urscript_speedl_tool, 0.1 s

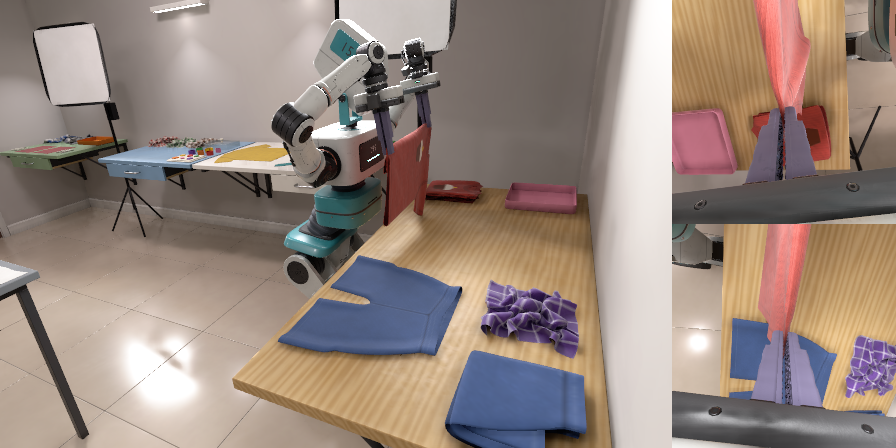R 128 264 1169, 14 99 -8, 87 -17 -46, 4. L 308 260 1518, 15 98 -9, -87 18 46, 4. Base. Camera 1369, -3 38 92, 100 8 0

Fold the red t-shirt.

speedl(in_tool([-0.002, 0.071, 0.096, 0.05, 0.00, -0.01]), a=5) # right
rq_move(251) # right
speedl(in_tool([0.002, -0.070, 0.091, -0.03, -0.01, 0.00]), a=5) # left
rq_move(251) # left
set_base([0.000, 0.000, 0.00])
